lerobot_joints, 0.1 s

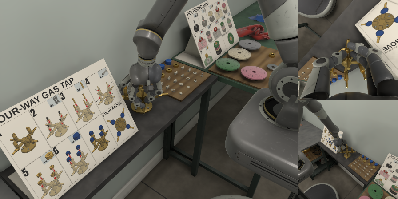R joints 4 26 12 124 -30 28 -25, 533 37 101, 15 -5 -99, 70 71 7, 9, tips 0 -17 175, 30 5 175, 0 15 178, -30 96 175. Torso joints 755. Base. Camera 8 666 727, 49 -62 -61, -79 -62 0
{"j1.pos": 3.7, "j2.pos": 25.8, "j3.pos": 11.8, "j4.pos": 124.1, "j5.pos": -29.7, "j6.pos": 27.6, "j7.pos": -25.2, "grip.pos": 6, "thumb_x.pos": 0.0, "thumb_y.pos": -16.6, "thumb_z.pos": 175.3, "index_x.pos": 30.3, "index_y.pos": 4.9, "index_z.pos": 174.5, "middle_x.pos": 0.0, "middle_y.pos": 15.4, "middle_z.pos": 178.1, "ring_x.pos": -30.3, "ring_y.pos": 95.8, "ring_z.pos": 175.1, "t1.pos": 754.7, "forward.pos": 0.0, "left.pos": 0.0, "turn_left.pos": 0.0}

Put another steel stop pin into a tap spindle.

{"j1.pos": 2.7, "j2.pos": 25.6, "j3.pos": 11.1, "j4.pos": 124.5, "j5.pos": -29.5, "j6.pos": 27.5, "j7.pos": -23.3, "grip.pos": 5, "thumb_x.pos": 0.0, "thumb_y.pos": -16.4, "thumb_z.pos": 175.1, "index_x.pos": 30.3, "index_y.pos": 5.6, "index_z.pos": 174.7, "middle_x.pos": 0.0, "middle_y.pos": 15.2, "middle_z.pos": 178.0, "ring_x.pos": -30.3, "ring_y.pos": 96.3, "ring_z.pos": 175.0, "t1.pos": 754.6, "forward.pos": 0.0, "left.pos": 0.0, "turn_left.pos": 0.0}
